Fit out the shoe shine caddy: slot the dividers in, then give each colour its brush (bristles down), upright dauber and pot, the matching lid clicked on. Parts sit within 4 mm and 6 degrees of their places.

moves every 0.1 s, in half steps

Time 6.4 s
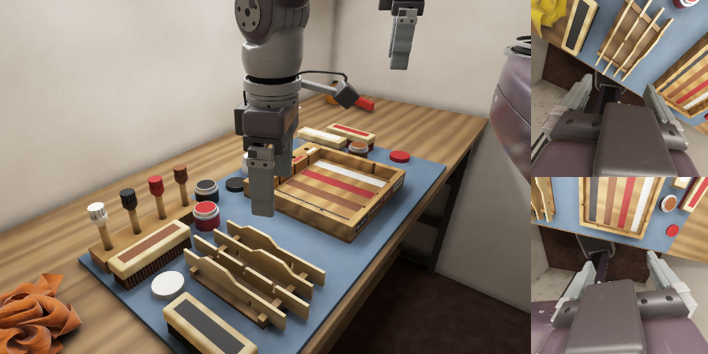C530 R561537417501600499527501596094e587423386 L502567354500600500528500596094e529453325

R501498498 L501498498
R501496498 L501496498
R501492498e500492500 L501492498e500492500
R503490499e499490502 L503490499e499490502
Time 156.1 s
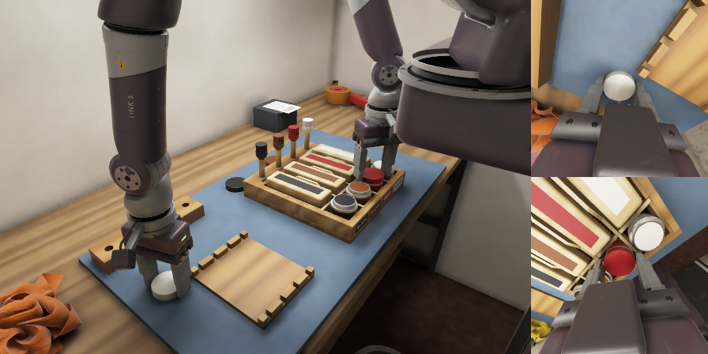C530 R560599422500600500597500525058e541476428 L457615357500600500593500464054e477491351

R502462501
R504458501500492500500
R504472501500456500500
R503492499500420500513 L502496501
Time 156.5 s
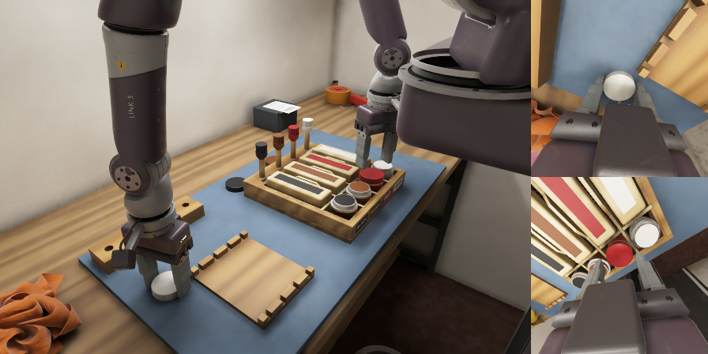C530 R560593422500600500588500547059e543468428 L457615357500600500593500464054e477491351

R503500499503404499500 L502482501
R502500501503400499500 L504462501
R502498501500402500500 L509434505500496500500
R504498499500402500500 L517414514500490500500
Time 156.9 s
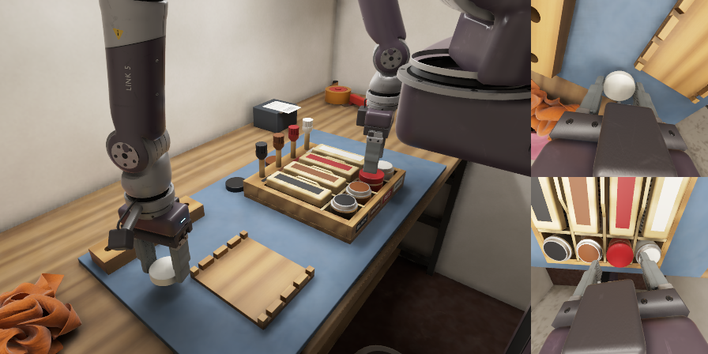C530 R560593422500600500532500595071e544468427 L457604358499600500594501466054e478483352

R504498501502402501500 L540430538498486499500
R502500501502402501500 L566458563499486497500
R502500501500402500500 L577472575501484498500
R502498501500402500500 L580478576501484498500
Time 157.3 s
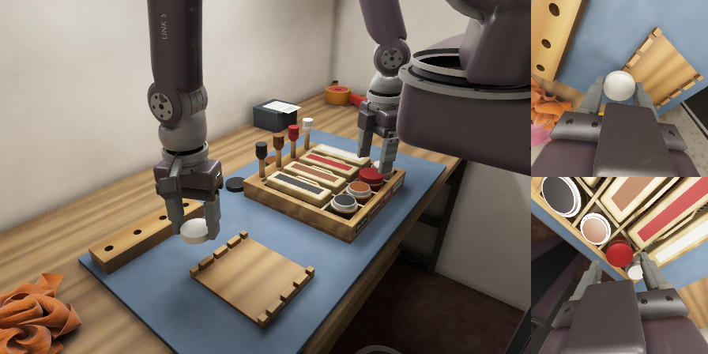C530 R560593422500600499458500591071e544468427 L471595371499600499597500477054e486471362

R502498501502400501500 L582480577501490498500
R503498499502400501500 L582482577
R503498499502402501500 L580482576502504501500
R501498503502408501500 L583480575503510499500
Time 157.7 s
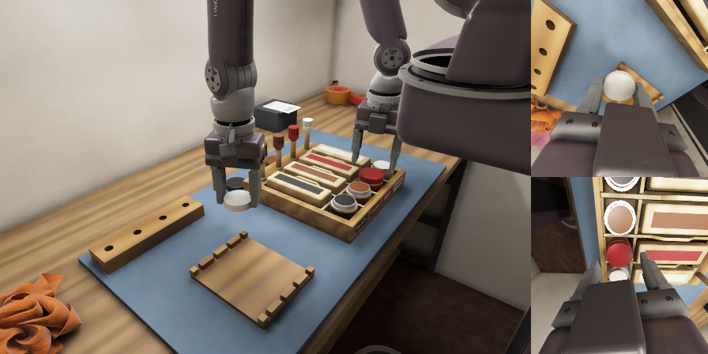C530 R560593422500600500411500545071e544468427 L486592386499600499598501479054e498466377

R500496515502440501500 L585480576501512498500
R498494533500470500500 L585484576501508498500
R493492561501476498500 L586488572501500498500
R488492584503472499500 L592490567501494498500
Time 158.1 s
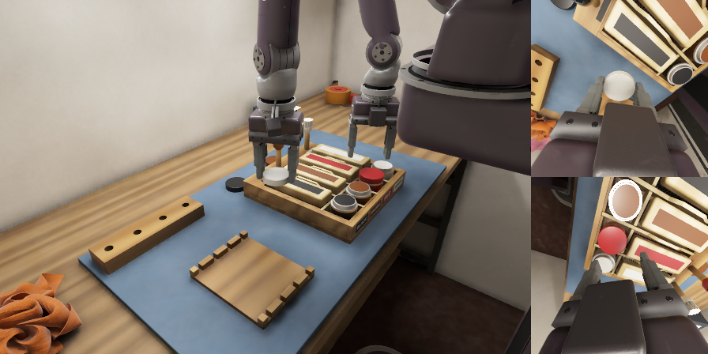C530 R558591432500600500400500508071e547466435 L507588403500600499597500475054e513463389

R483492598502468501500 L595492562500490500500
R484494602502468501500 L599494557500486500500
R484494602503474499500 L601494552503484499500
R482492601503484499500 L602494548503484499500
